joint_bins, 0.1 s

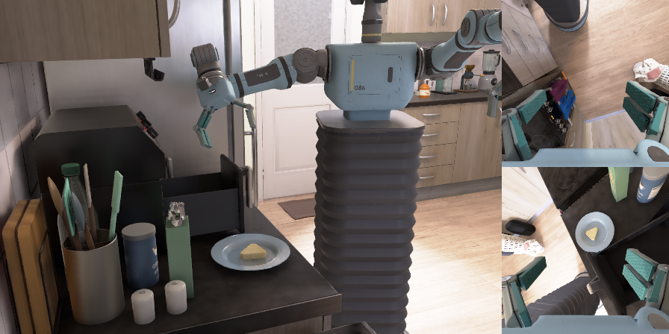R joints 28 71 96 -91 90 23, 424 -424 271, 45 30 -84, -12 -91 -39, 120. L joints 105 0 2 0 -107 0, 552 212 336, 0 0 -100, 0 100 0, 120. Torso joints 463. Camera 1483 -312 500, -96 -6 -28, -5 100 -2

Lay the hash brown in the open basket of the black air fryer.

138 113 119 114 140 112 255 128 128 129 128 128 128 255 128
